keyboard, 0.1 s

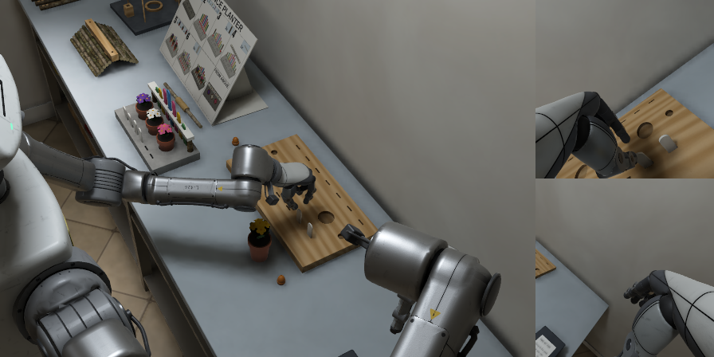R 244 812 520, 0 100 0, 79 0 61, 104, tips 9 -10 133, 25 112 135, 7 113 135, -11 113 131. L 107 1226 1062, 12 99 7, -86 14 -49, 6, tips 16 -35 134, 17 -67 136, 7 -47 81, -11 -43 71. Base. Camera 1327, 2 73 68, 100 -2 0

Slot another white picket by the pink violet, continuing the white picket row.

L> f6 x1
